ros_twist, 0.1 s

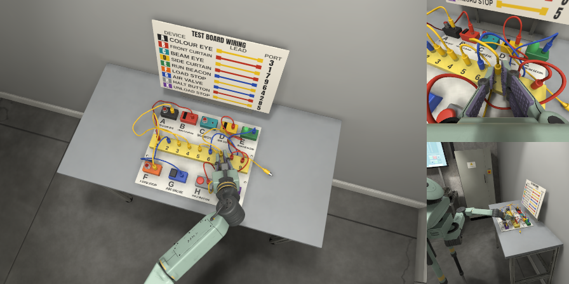R 740 356 932, 72 43 -54, 52 -86 1, 13. Base. Camera 427 237 2020, 31 15 -94, 42 -91 -1

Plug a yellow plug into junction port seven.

twist: {linear: {x: -0.002, y: -0.001, z: -0.035}, angular: {x: 0.00, y: 0.00, z: 0.00}}
gripper: {position: 0.008}
cmd_vel: {linear: {x: 0.000, y: 0.000}, angular: {z: 0.00}}
